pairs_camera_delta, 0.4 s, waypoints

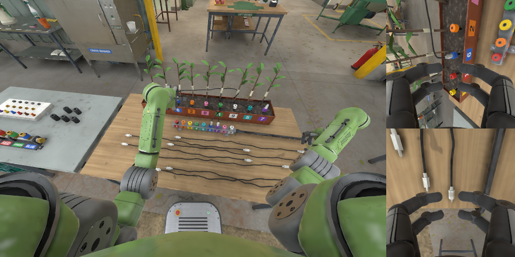R 638 106 724, 0 57 82, 12 -81 57, 24, tips 18 -20 130, 18 20 131, -18 20 131, -18 -20 131. L -107 -168 722, 12 -19 97, -11 97 21, 24, tips 18 20 131, 18 -20 130, -18 -20 131, -18 20 131. Base. Head 0 55. Camera 1522, 0 -57 -82

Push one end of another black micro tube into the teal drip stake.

R: position x=-3 y=-3 z=+0 rotation rx=-0.1 ry=+0.1 rz=-0.1 grip=-1 thumb thumb_x=+0 thumb_y=-1 thumb_z=+0 index index_x=+0 index_y=+1 index_z=+0 middle middle_x=+0 middle_y=+1 middle_z=+0 ring ring_x=+0 ring_y=+0 ring_z=-1 | L: position x=-4 y=-1 z=+2 rotation rx=-0.1 ry=+0.1 rz=-0.2 grip=-1 thumb thumb_x=+0 thumb_y=+0 thumb_z=+0 index index_x=+0 index_y=+0 index_z=+0 middle middle_x=+0 middle_y=+0 middle_z=+0 ring ring_x=+0 ring_y=+0 ring_z=+0 | base forward=-4 left=-17 turn_left=+0.1
